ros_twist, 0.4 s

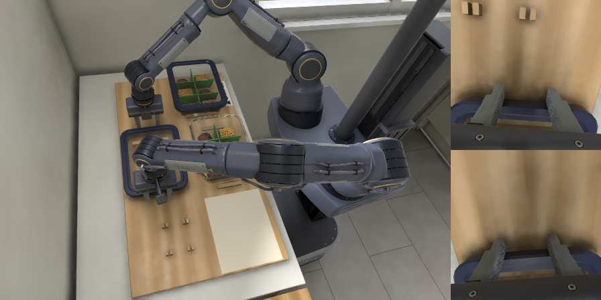R 578 -273 40, 0 -1 -100, -99 11 0, 52. L 608 4 40, 0 1 -100, 99 -11 0, 52. Base. Camera 639 430 877, -27 -51 -81, -93 35 10

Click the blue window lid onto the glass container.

right_twist: {linear: {x: -0.015, y: 0.008, z: 0.062}, angular: {x: 0.00, y: 0.00, z: 0.00}}
right_gripper: {position: 0.052}
left_twist: {linear: {x: -0.016, y: -0.004, z: 0.064}, angular: {x: 0.00, y: 0.00, z: 0.00}}
left_gripper: {position: 0.052}
cmd_vel: {linear: {x: 0.000, y: 0.000}, angular: {z: 0.000}}
